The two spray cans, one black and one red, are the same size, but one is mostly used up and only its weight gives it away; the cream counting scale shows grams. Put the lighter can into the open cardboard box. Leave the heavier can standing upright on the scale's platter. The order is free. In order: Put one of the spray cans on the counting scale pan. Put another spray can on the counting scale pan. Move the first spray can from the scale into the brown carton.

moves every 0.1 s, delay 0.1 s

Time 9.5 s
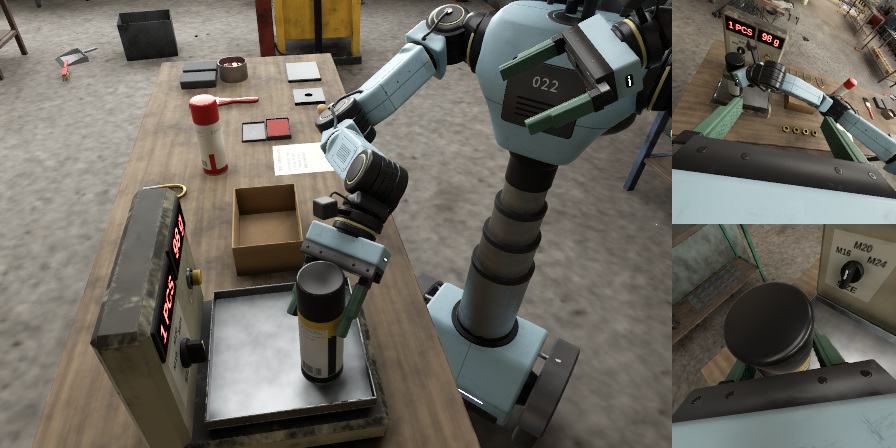C540 R491633350461560430412500548066e503617460 L556571395414551505496484599110e630607364

hold
hold
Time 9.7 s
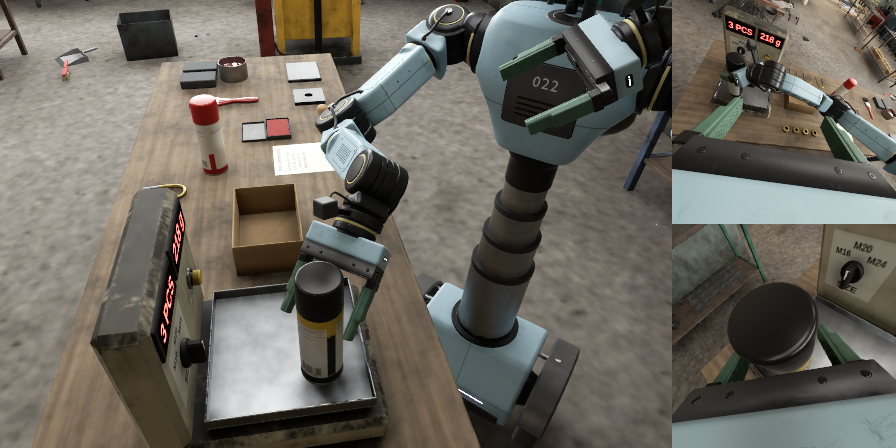C540 R491633350461560430412500548094e503617460 L556571395414551505496484599110e630607364

hold
hold
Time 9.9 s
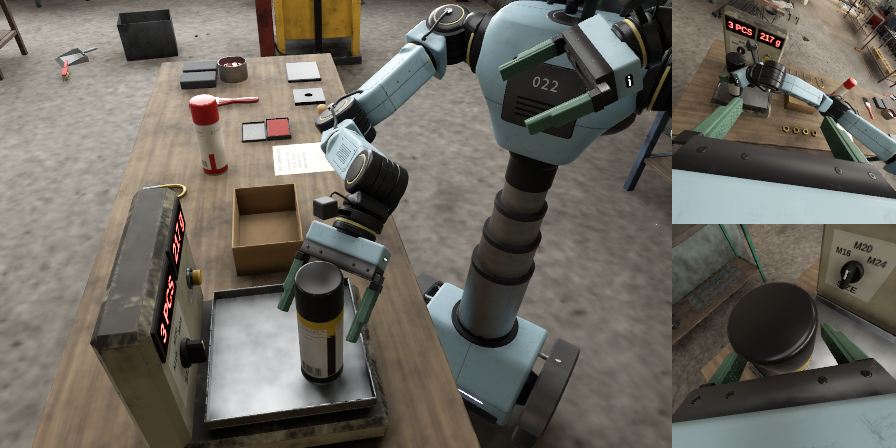C540 R491633350461560430412500548098e503617460 L556571395414551505496484599110e630607364

hold
R503497506
R506493514
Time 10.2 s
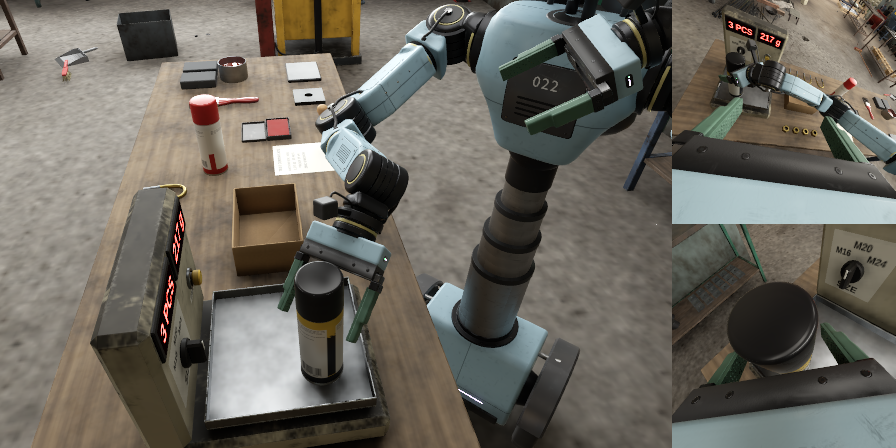C540 R491633350461560430412500548098e503617460 L556571395414551505496484599110e630607364

R506492527
R505493540
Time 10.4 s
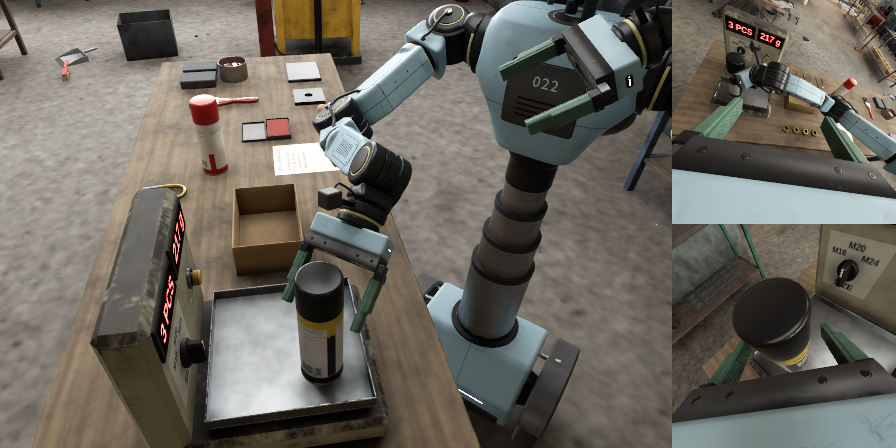C540 R493631354461560430412500548098e501618462 L556571395414551505496484599110e630607364

R500496549500501500500
R494498552500503500512
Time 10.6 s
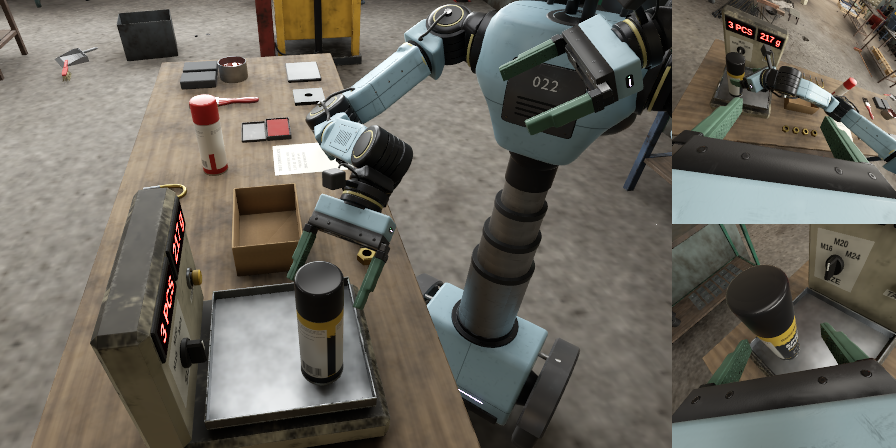C540 R494629364461560430413500548098e497620468 L556571395414551505496484599110e630607364

R488500552501504500500
R484501552501505500500
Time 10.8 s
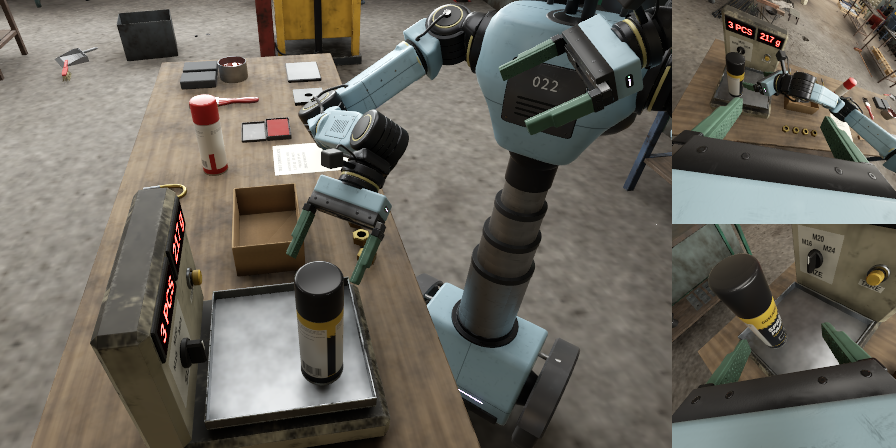C540 R492629375459560431414500551107e493622477 L556571395414551505496484599110e630607364

R482502552500506500500
R481502552500507500500
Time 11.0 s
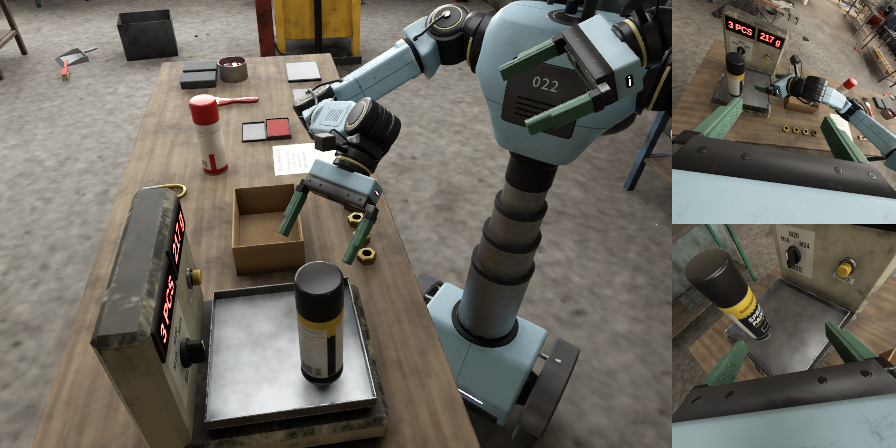C540 R489629387457560433416500554110e489622487 L556571395414551505496484599110e630607364

R479501551501507500500
R479501551501507500500
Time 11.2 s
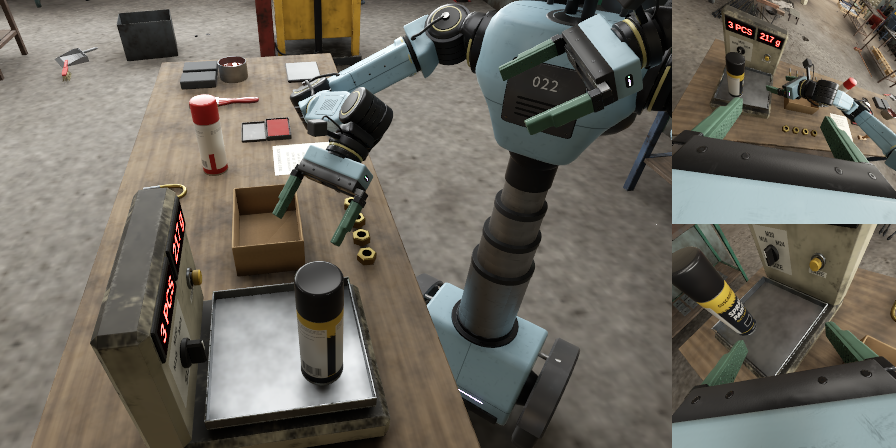C540 R485629398453560435419500558110e487623497 L556571395414551505496484599110e630607364

R478502551500508500500
R478502550500508500500
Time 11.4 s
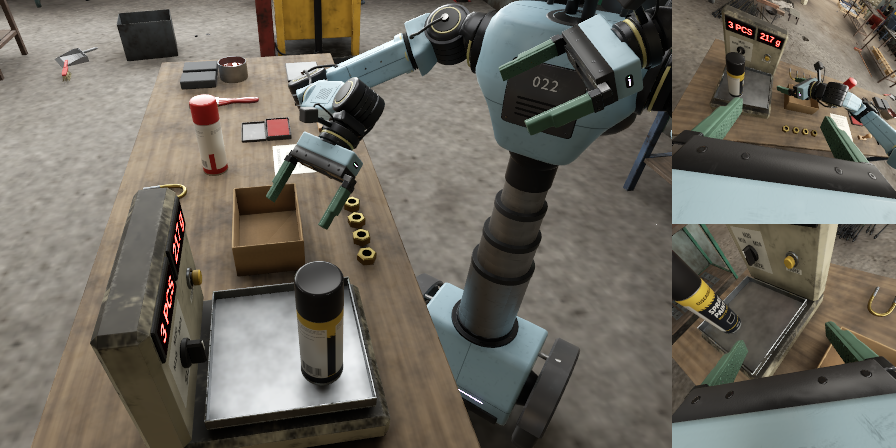C540 R480630410450560438422500562110e485621508 L556571395414551505496484599110e630607364

R477501550500508500500e498477553
R477501550500508500500
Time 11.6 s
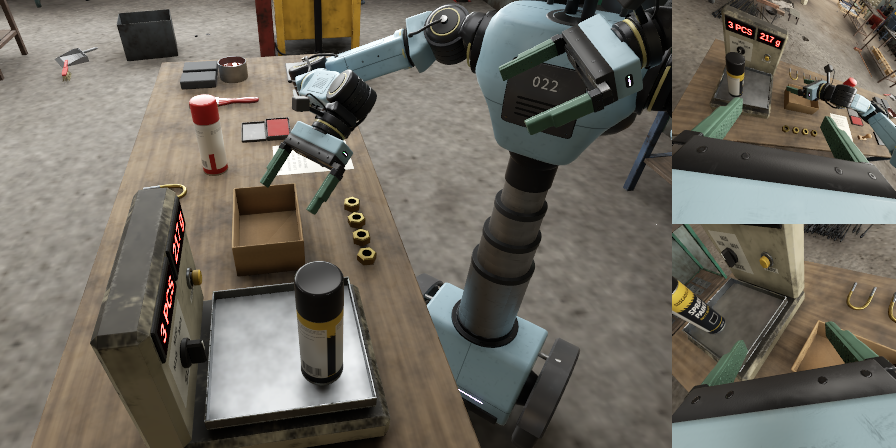C540 R475630421446560441426500567110e484618519 L556571395414551505496484599110e630607364

R477501550500508500500
R477501550500508500500
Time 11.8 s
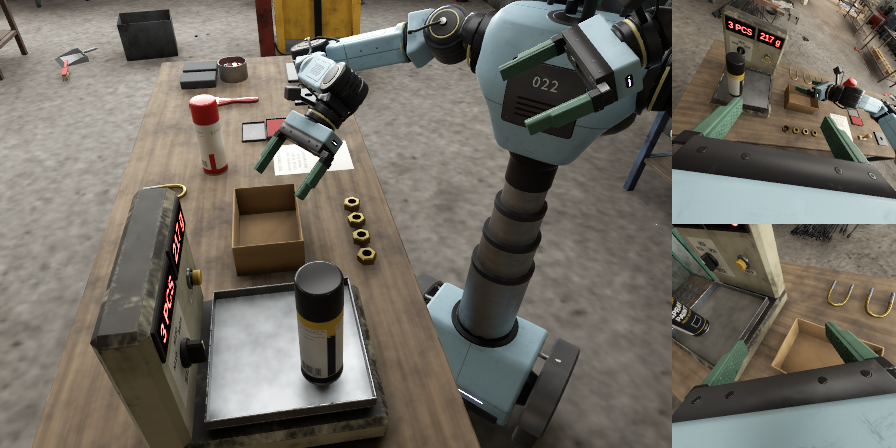C540 R470630432443560444430500571110e484612531 L556571395414551505496484599110e630607364

R477501550500509500500
R477501550500509501500
